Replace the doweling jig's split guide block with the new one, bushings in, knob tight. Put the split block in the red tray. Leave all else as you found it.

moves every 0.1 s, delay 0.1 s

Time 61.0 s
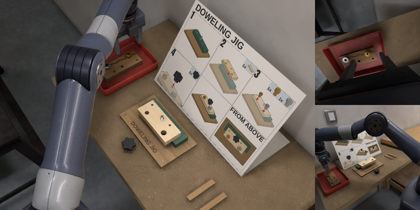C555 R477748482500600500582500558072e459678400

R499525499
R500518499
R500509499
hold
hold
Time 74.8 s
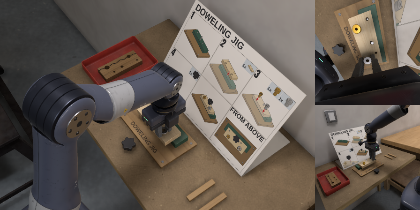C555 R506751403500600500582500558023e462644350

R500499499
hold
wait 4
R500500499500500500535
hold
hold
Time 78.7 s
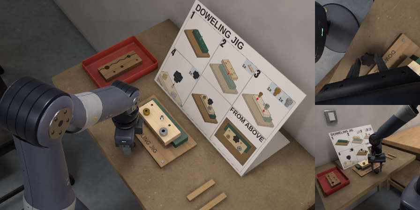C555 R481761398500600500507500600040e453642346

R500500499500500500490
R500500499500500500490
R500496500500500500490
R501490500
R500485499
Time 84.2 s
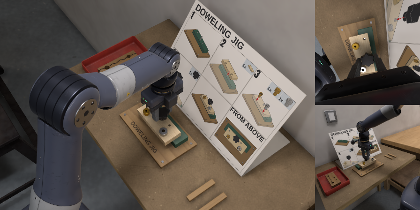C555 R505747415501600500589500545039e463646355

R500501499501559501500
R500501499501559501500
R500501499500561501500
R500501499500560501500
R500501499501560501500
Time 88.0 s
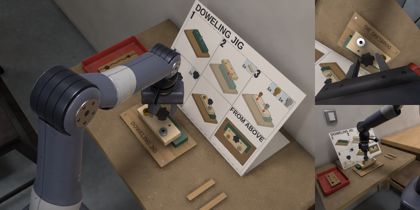C555 R505747415500600500402500479049e463646355

R500499499500441500500
R500499499500443500500
R500500500500441499500
R500500499500440499500
R499499499500440500500
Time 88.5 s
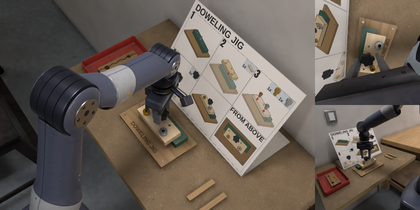C555 R505747415501600500477500403049e463646355

R500499499500441500500
R500499499500442500500
R500500499500442500500
R500500499500440500500
R500499499500440499500
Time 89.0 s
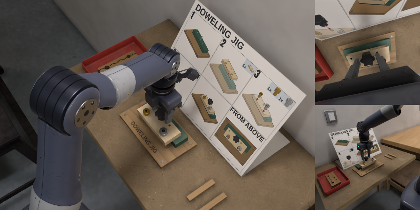C555 R504747415500600500577500437049e463646355

R500499500501441499500
R500499500500441500500
R500500499500441500500
R500500499500440499500
R500499499500440499500
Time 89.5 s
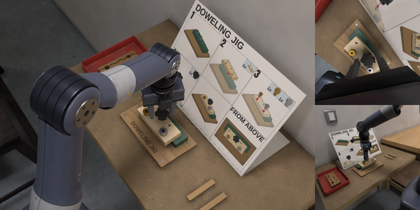C555 R505747415500600500590500543049e463646355

R500499499500442500500
R500499499500441500500
R500500499501441499500
R500499499501441499500
R500499499500442500500
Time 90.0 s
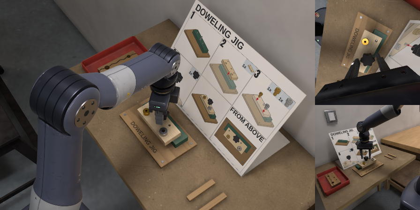C555 R504747415500600501501499600049e463646355

R500499499500441500500
R500500499500457499500
R500500499500480499500
hold
hold
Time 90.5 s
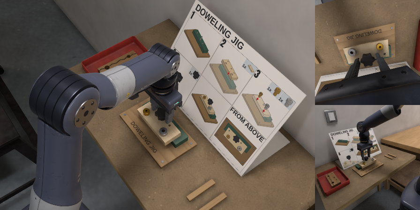C555 R505747415500600500434500575049e463646355

R500499500500501500460
R500499500500500500460
R500499499500500500460
R499500499501500500460
R499500499501506500500
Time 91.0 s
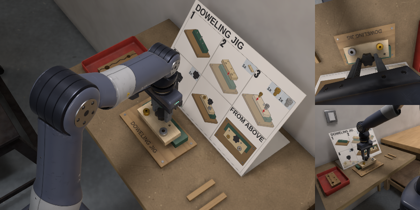C555 R505747415501600500434500575039e463646355

R499500499500527501500
R499500499500548501500
R500500499500557501500
R500500499500560501500
R500500499501560501500
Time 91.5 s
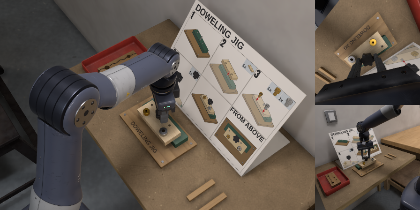C555 R505747415501600500500500600039e463646355

R500500499501559501500
R500500499500559501500
R500500499500560501500
R500500499500559501500
R500500498500560501500
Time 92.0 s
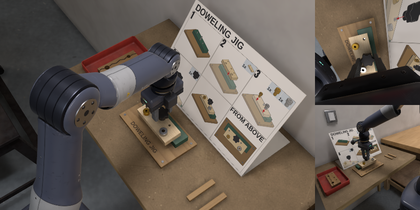C555 R505747415500600500590500544039e463646355

R500500498500559501500
R500500498500560501500
R499500498500559501500
R499500498501560501500
R499500498501559501500
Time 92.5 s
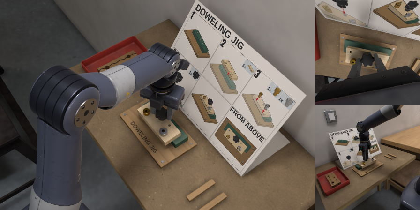C555 R505747415501600500578499437039e462646355

R499500498501558502500
R499500498501560502500
R499500498501559501500
R499500498501558501500
R499500498501558501500
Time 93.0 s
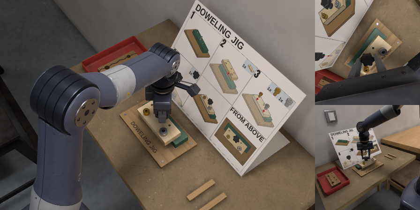C555 R505747415501600499478499403039e463646356

R499500499501558501500
R499500499501559500500
R499500499500559500500
R499500499500559501500
R499500499500560501500
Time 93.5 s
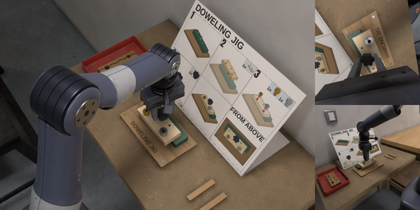C555 R505747415500600500403500477039e463646355

R499500499500553500500
R499500499500531501500
hold
hold
R499500499500500500510
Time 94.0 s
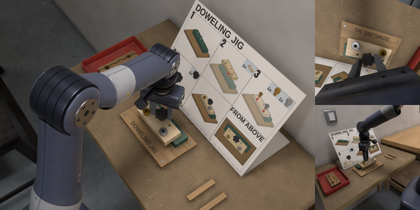C555 R505747415500600500407500538039e463646355

hold
hold
hold
hold
R500499499501485500500
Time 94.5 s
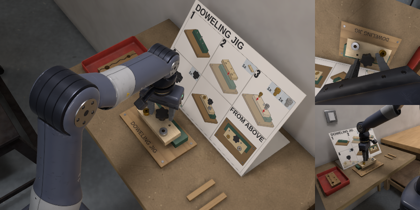C555 R504747415501600500407501538049e463646355

R500499499501460500500
R500499499500445500500
R500500500500442500500
R500500500500441499500
R500499499500440499500
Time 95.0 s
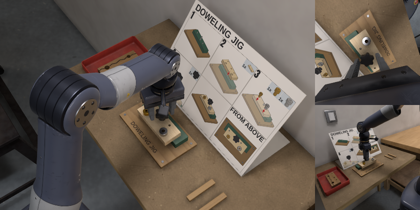C555 R504747415500600500415500448049e463646355

R500499499500440500500
R500499499500441500500
R500500499500440500500
R500500499500441499500
R500500500501441499500
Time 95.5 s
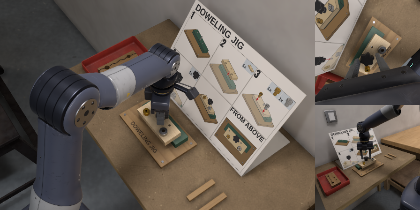C555 R504747415500600500510500401049e463646355

R500499500500440500500
R500499499500441500500
R500499499500441500500
R500499499500440499500
R500500499500442499500
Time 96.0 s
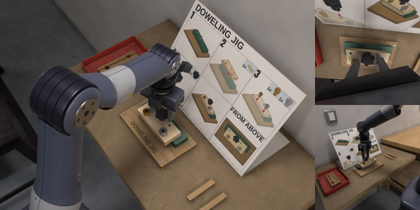C555 R504747415500600500594500467049e463646355

R500500499500441500500
R500500499500441500500
R500499499501441499500
R500499499501440499500
R500499499500441499500
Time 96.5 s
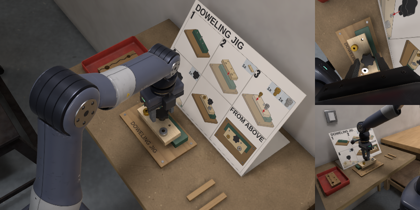C555 R504747415500600501571499570049e463646355

R500500500500442499500
R500500500500441500500
R500500499500440500500
R500499499500440499500
R500499499500441499500
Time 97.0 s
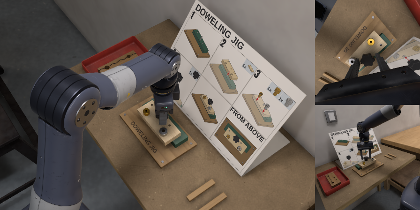C555 R504747415500600500468500595049e463646355

R500499499500457500500
R500500499500480500500
hold
hold
R500499499501501500460
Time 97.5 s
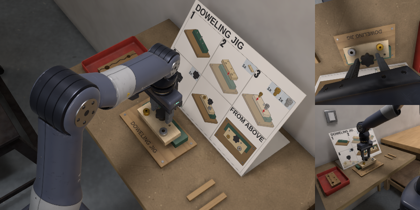C555 R504747415500600500434500575049e463646356

R500499499501501500460
R500499499500500500460
R500500500500500500460
hold
R500500500500515500500
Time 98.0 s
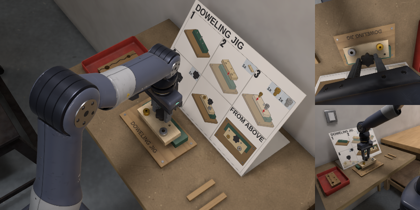C555 R504747415500600500434500575038e463646355

R500500500500539500500
R500500500500554501500
R500500499500559501500
R501500499500559501500
R501500499500558501500
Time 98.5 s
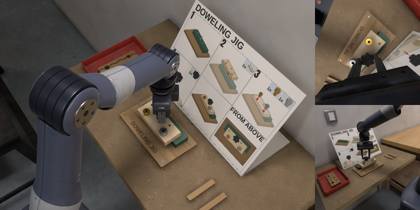C555 R504747415501600500522499598038e463646355

R501500499500560501500
R501500499500559501500
R500500498500559501500
R500500498500559502500
R500500498501559502500
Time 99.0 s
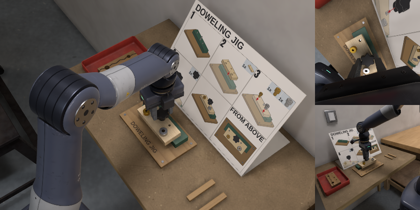C555 R505747415501600500597499522038e463646356

R500500498501559502500
R500500497500560502500
R500500497500560502500
R499500497500559502500
R499500497501559502500
